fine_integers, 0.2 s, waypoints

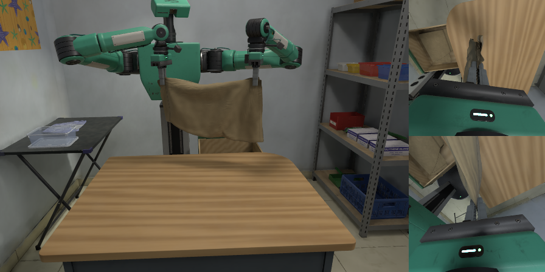R 380 -20 1179, -1 0 -100, 91 -40 -1, 5. L 521 367 1185, 1 0 -100, 94 -34 1, 4. Base. Camera 1657 87 1347, -95 6 -32, 6 100 -2
37983,-1977,117933,-26290,-17112,77,499,52114,36731,118535,25727,17983,90,418,0,0,0

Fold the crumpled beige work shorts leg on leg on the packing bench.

37971,-1998,117966,-26275,-17127,76,0,52098,36726,118588,25709,18000,92,327,13,-5,-1
